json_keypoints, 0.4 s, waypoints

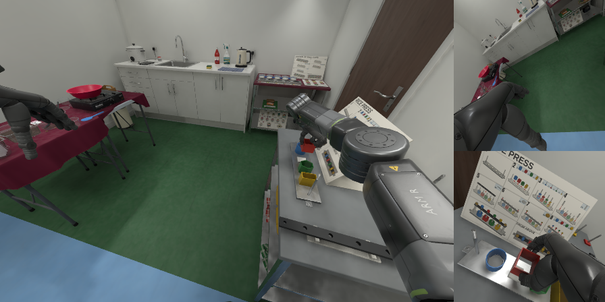R 668 -448 121, 19 -7 -98, -35 -94 0, 44, tips 15 19 124, 24 78 125, 6 78 125, -11 43 56, -22 42 51. L 473 370 324, 0 0 -100, -100 0 0, 96, tips 15 12 123, 21 -106 124, 4 -106 125, -13 -107 122, -28 -104 102. Base. Head -6 33. Camera 135 -8 527, 78 -8 -62, -10 -100 1
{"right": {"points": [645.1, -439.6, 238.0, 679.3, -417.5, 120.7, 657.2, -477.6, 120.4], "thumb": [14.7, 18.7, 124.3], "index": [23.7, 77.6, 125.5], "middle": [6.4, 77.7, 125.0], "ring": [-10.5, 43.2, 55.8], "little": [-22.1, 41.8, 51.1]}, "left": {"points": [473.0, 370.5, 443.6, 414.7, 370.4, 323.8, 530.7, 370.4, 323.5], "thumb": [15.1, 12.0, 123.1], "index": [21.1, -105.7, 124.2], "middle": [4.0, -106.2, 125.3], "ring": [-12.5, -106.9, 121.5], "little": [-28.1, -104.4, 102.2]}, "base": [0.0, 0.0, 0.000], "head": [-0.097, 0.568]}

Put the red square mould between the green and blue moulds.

{"right": {"points": [644.0, -439.9, 214.1, 675.5, -425.1, 96.7, 658.8, -470.7, 96.5], "thumb": [15.5, 35.6, 121.3], "index": [23.0, 69.0, 124.4], "middle": [5.9, 69.2, 123.0], "ring": [-10.3, 42.9, 55.7], "little": [-21.4, 41.1, 51.4]}, "left": {"points": [472.5, 370.4, 443.9, 414.2, 370.2, 324.0, 530.2, 370.3, 323.7]}}
